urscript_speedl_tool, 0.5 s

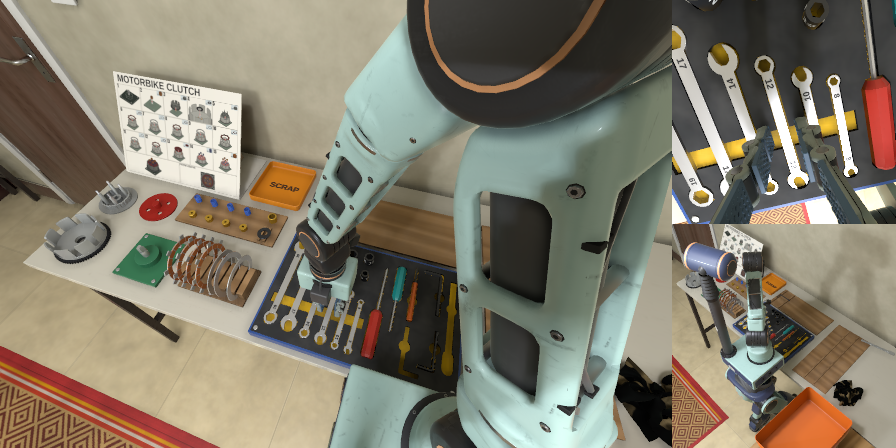R -14 630 251, 0 100 -1, 95 0 -30, 27. Base. Camera 679, 0 80 61, 100 0 0

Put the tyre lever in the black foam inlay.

speedl(in_tool([0.067, 0.090, -0.077, 0.01, 0.01, -0.11]), a=5)
rq_move(171)
set_base([0.000, 0.000, 0.000])
